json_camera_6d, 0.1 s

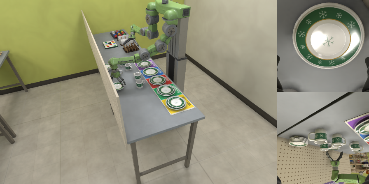R -103 -611 2351, -16 99 -4, 94 14 -30, 126, tips 18 -101 127, 18 102 128, -18 102 128, -18 -102 129. L -219 -88 1849, 8 79 61, -87 -24 44, 126, tips 18 85 139, 18 -85 140, -18 -85 140, -18 85 140. Base. Camera 1919, -7 -79 -61
{"right": {"position": [-0.103, -0.611, 2.351], "rotation": [0.289, 0.083, 0.954, 0.943, 0.145, -0.298], "gripper": 0.126, "thumb": [0.018, -0.101, 0.127], "index": [0.018, 0.102, 0.128], "middle": [-0.018, 0.102, 0.128], "ring": [-0.018, -0.102, 0.129]}, "left": {"position": [-0.219, -0.088, 1.849], "rotation": [-0.493, 0.561, -0.665, -0.866, -0.244, 0.437], "gripper": 0.126, "thumb": [0.018, 0.085, 0.139], "index": [0.018, -0.085, 0.140], "middle": [-0.018, -0.085, 0.140], "ring": [-0.018, 0.085, 0.140]}, "base": [0.000, 0.000, 0.000]}

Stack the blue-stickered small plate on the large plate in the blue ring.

{"right": {"position": [-0.102, -0.611, 2.351], "rotation": [0.288, 0.084, 0.954, 0.943, 0.145, -0.298], "gripper": 0.126, "thumb": [0.018, -0.101, 0.127], "index": [0.018, 0.102, 0.129], "middle": [-0.018, 0.102, 0.129], "ring": [-0.018, -0.102, 0.129]}, "left": {"position": [-0.230, -0.093, 1.855], "rotation": [-0.507, 0.558, -0.657, -0.859, -0.266, 0.437], "gripper": 0.126, "thumb": [0.018, 0.085, 0.140], "index": [0.018, -0.085, 0.140], "middle": [-0.018, -0.085, 0.140], "ring": [-0.018, 0.085, 0.140]}, "base": [0.000, 0.000, 0.000]}
